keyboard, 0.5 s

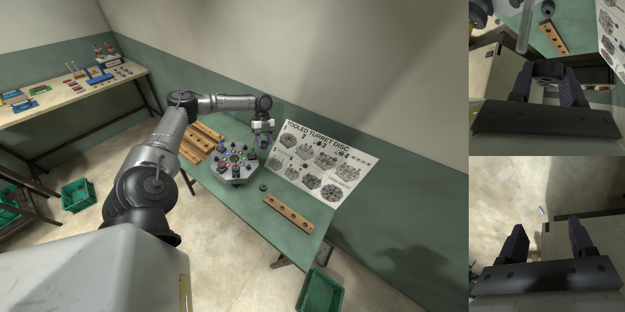R 261 370 -432, 0 100 0, 80 0 -61, 61. L 138 529 500, 12 82 -56, 98 0 20, 41. Base. Head 75 52. Camera 770, 0 78 62, 100 0 0

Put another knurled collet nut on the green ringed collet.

L> a36 r22 w30 q29 x10
